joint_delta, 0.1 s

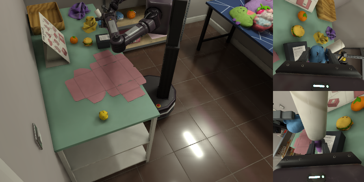R joints 45 60 -60 106 -38 20 -87, 493 -74 946, 18 88 -45, 66 -45 -61, 20. L joints 72 51 -77 124 -40 -28 -17, 510 0 1021, 58 -58 -58, 8 -66 74, 59. Torso joints 722. Base. Camera 20 1576 2015, 6 -66 -75, -99 -14 4

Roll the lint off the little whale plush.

R500500500499500500499480 L532501467502513504256498 B500500500
